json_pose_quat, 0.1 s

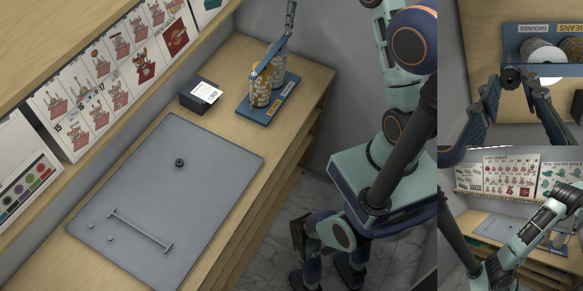R 650 21 272, 0 0 -100, -77 63 0, 31. Base. Camera -438 731 1252, 55 -22 -81, -37 -93 0
{"arm": {"position": [0.650, 0.021, 0.272], "rotation": [0.001, 0.428, -0.904, 0.001], "gripper": 0.031}, "base": [0.000, 0.000, 0.000]}

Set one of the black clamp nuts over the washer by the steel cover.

{"arm": {"position": [0.650, 0.021, 0.266], "rotation": [0.000, 0.428, -0.904, 0.001], "gripper": 0.025}}
